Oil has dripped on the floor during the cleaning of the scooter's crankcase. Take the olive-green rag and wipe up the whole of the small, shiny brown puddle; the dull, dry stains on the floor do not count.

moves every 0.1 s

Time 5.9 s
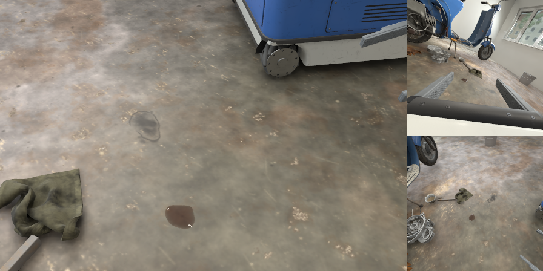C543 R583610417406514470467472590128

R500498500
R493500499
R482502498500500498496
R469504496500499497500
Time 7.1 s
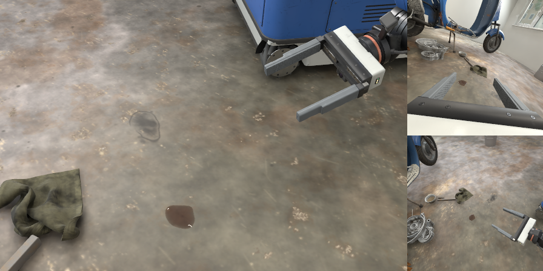C543 R533620409410528466459479589112

R448508493500498495497
R448508493500499495500
R448508493499499495497
R448507493499498495500
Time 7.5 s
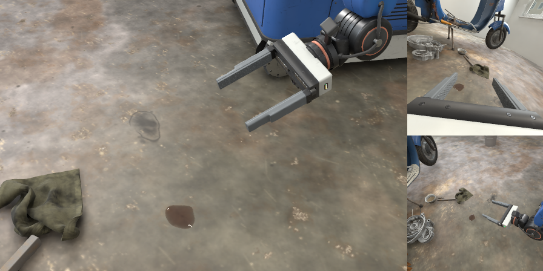C543 R510625406414535464456482588106

R449507494500498496497
R449508493500498496500
R448508493499499495497
R448507493499499495500
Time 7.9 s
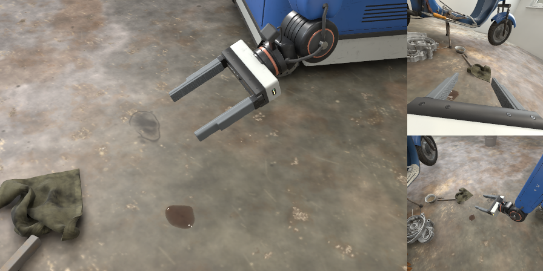C543 R487629402417541462453486587100

R449507493499498495497
R448508494500498495500
R448508493500498495497
R449507493499499495500
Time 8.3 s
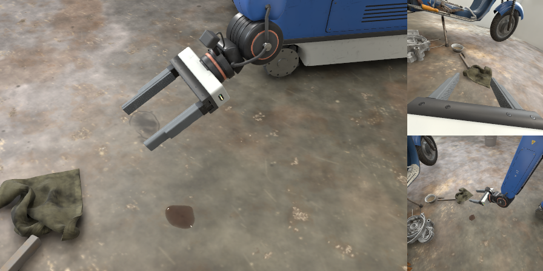C543 R464634399421547460450490586094

R449507493499499495497
R448507493499498495500
R448507493499498495497
R449508493500499495500
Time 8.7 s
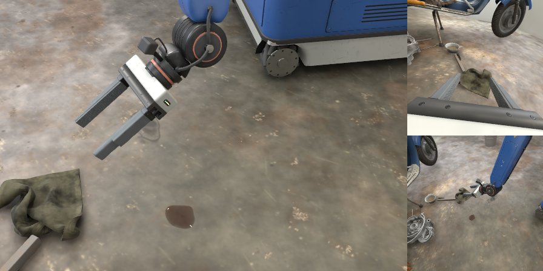C543 R441638395426553458448494585088

R450510492500499496497
R452515491499498496500
R455521490499498496500
R460528489500499496500
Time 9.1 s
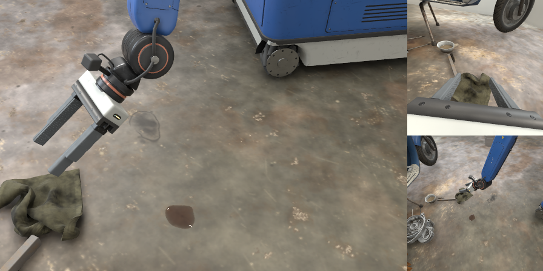C543 R421647390430557457447498584085

R466532487500499497497
R476528488499499498500
R485521492499499499500
R493511494
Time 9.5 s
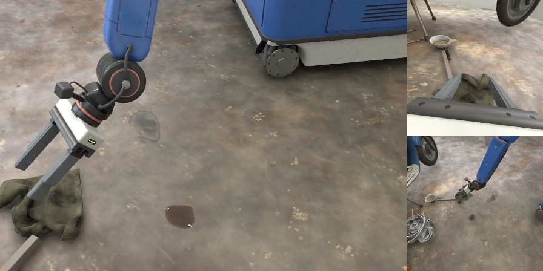C543 R411659386432559456446500584082

R498504498
hold
hold
hold
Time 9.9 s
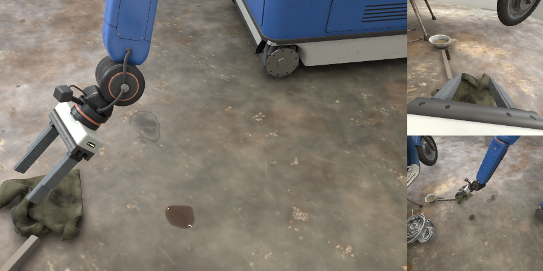C543 R411660386432559456445500584082

R500497500
hold
R500495500
R500495500
